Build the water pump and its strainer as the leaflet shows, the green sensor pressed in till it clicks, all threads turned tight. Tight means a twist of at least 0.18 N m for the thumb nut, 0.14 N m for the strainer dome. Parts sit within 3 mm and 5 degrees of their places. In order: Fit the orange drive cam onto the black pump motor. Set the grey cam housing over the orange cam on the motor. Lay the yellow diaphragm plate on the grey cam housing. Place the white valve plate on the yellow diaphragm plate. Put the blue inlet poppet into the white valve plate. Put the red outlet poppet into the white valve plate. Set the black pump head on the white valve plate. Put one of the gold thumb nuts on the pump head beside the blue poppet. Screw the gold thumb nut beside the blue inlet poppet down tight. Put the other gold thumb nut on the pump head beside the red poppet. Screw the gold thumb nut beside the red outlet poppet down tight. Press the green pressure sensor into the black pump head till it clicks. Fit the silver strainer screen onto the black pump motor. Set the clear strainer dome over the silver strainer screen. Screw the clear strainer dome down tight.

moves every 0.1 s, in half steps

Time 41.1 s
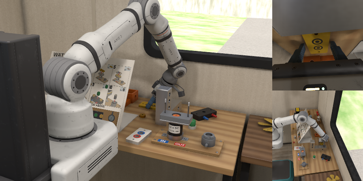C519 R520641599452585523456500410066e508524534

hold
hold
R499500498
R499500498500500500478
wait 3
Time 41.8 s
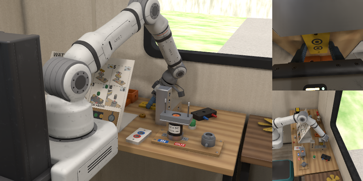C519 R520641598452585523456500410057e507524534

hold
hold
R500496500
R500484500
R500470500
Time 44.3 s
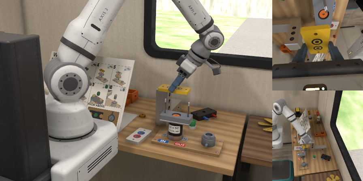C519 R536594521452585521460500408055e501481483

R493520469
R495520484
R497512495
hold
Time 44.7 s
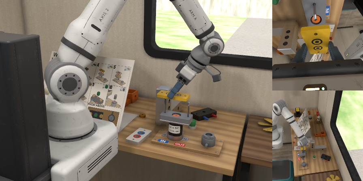C519 R535597517451585520461499408055e502482482

hold
R502500499
R505500497
R507502496
R509502495
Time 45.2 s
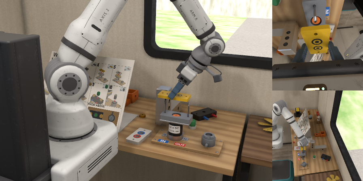C519 R535598516451585520461499408055e502482481

R509502495
R509502495
R509502495
R508504498501500497500
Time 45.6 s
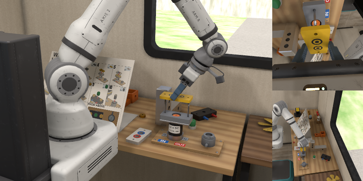C519 R537598515451585520461499408055e504483481

R505506497
R502508499
R500508500
R500508500
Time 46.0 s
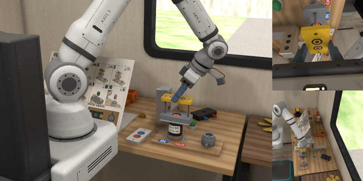C519 R538600515452585521461500408055e505483481

R500508500
R500508500
R500508500
hold
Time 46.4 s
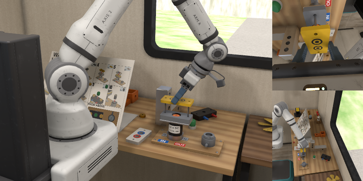C519 R538602515452585521461500408055e506484482

R500502500
hold
hold
R500512500
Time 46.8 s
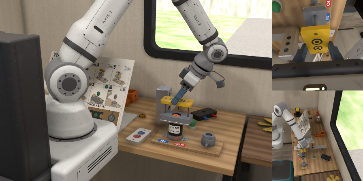C519 R538603515452585521461500408055e506484482

R500526500
R500536500
R500536500
R499532498
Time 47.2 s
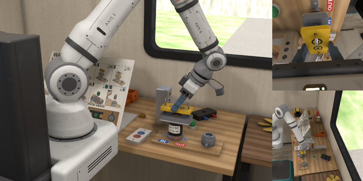C519 R538610515452585521461500408055e510488483

R499526498
R500520500
R500514500
R500508500
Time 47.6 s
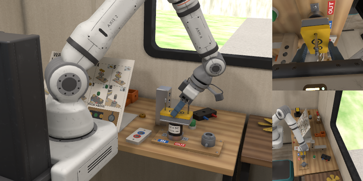C519 R538614515452585521461500408055e513490484

hold
hold
R500500500500500500500
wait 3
R500500500500500500511
hold
hold
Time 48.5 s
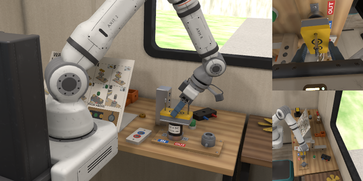C519 R538614515452585520461500408056e513490484

hold
hold
hold
R503494498
R513482494
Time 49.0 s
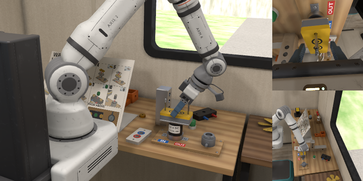C519 R539613514452585521461500408066e513490484

R523468491500502500500
R527454491496506500500
R522446498486514499500
R506446517471528499500
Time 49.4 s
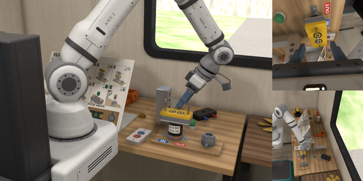C519 R544603514454587518453493412066e510487482

R486452534462540495500
R477454540460544492500
R475454536462546491500
R476456533466548490500
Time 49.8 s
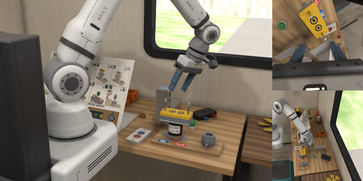C519 R539593522464593506426475438066e498480485

R478460532469546488500
R480464529477540488500
R483470522482534490500
R488476514488526491500
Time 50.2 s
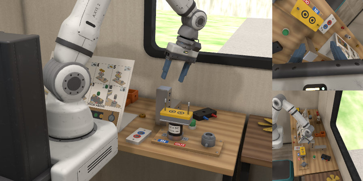C519 R535586528473596499410474466066e488476486

R490484511491518494500
R494492506
hold
hold
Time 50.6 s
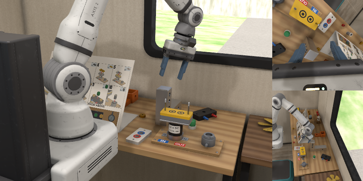C519 R534584529474597498407475472066e485475486

hold
B498500500
B490500500
B477500500
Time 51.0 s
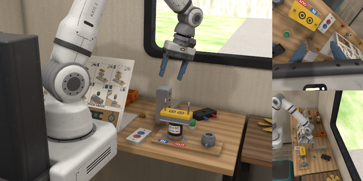C519 R533585526474597498408475472066e485475485

B466500500
B460500500
B458500501
B461500501
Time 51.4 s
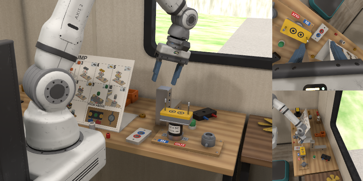C519 R525584510474597498407475472066e478475470

B468500501
B479500501
hold
hold
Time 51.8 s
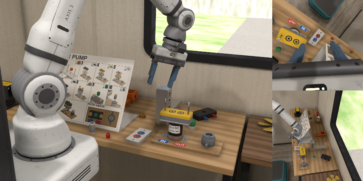C519 R522584504474597498407475472066e473475461

hold
hold
hold
hold
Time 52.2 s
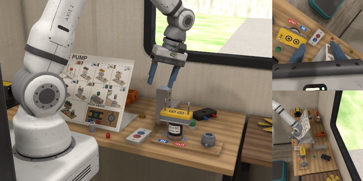C519 R522584504474597498407475472066e473475461

hold
hold
R489512497499506498510 B500500500
R479528496495512496500
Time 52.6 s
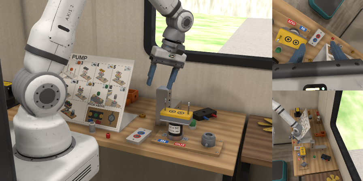C519 R520586503475597498406475475066e473475461

R467542496493518492500
R458554497492524491500
R450570495490532487500
R448584499491540485500
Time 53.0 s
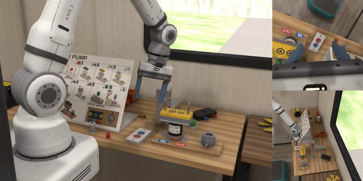C519 R511600503483598496402482496076e471475463

R455596515491546482500
R469600530493550481500
R485592549497548483500
R499578559501542486500
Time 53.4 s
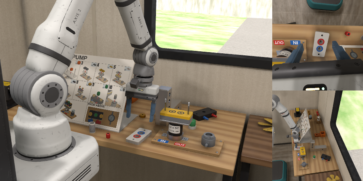C519 R505621511494600496405496531076e475481476

R505562558503534489500
R509550553505526492500
R507536542506520494500
R506526534504514495500
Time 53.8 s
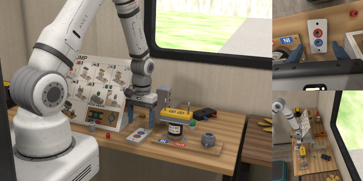C519 R507631522499600500413500549076e480489487

R501514518
R501504506500502500500
R500498500
hold
hold
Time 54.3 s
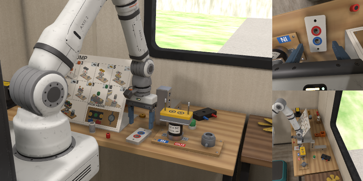C519 R507632523500600500413500550076e480491490

hold
R499512494
R497524490
R497530490
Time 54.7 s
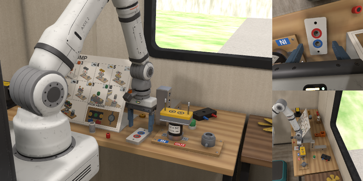C519 R506635522500600500413500550076e481492491

R495528491
R495524491
R495522491502498499500
R496518493
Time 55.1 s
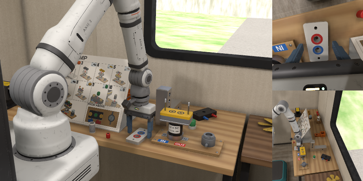C519 R505641520500600500413500549076e484495493

R497512495
hold
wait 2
R500500500500500500468
hold
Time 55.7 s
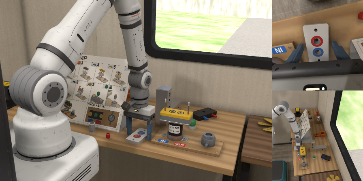C519 R505642520500600501413500549075e484496494

hold
hold
hold
hold
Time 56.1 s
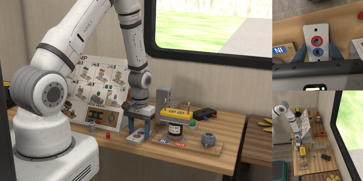C519 R505642520500600501413500549055e484496494

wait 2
R500492500
R500478500
R501460497500498500500
R500444493500494500500
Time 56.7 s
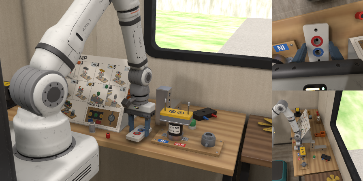C519 R505637520500600501413500549055e482493491

R499438482500480500500
R495442465498462501500
R495448454498448501500
R497450453500440500500
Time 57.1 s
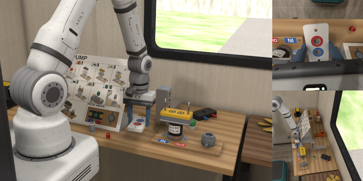C519 R505625513500600500403500525055e476484481

R500450458500436500500
R507450465500436500500
R514450473500436500500
R524450481500436500500
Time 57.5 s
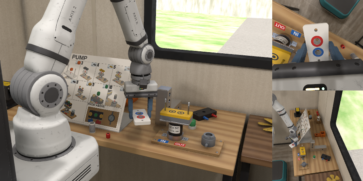C519 R506614505500600500403500477055e471476470

R532450490500436500500
R541450498500438500500
R547452504500442500500
R547454509500446500500
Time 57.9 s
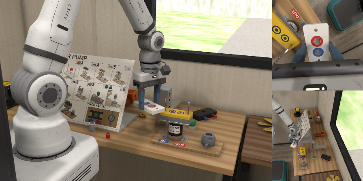C519 R514603504499600500424500436055e469474464

R547460511500452500500
R544466511500458500500
R540474508500464500500
R534482505500468500500
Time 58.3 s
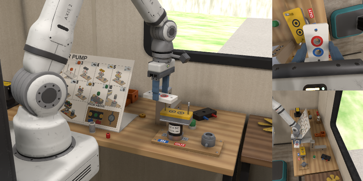C519 R524595506499600500448499414055e471474463

R526496505500476500500
R516508504500486500500
R510512501502492499500
hold
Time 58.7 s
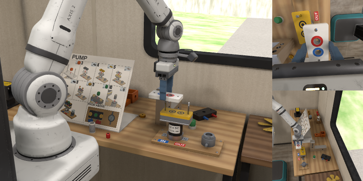C519 R528596507499600500460500408055e473476464

hold
hold
hold
R512500509
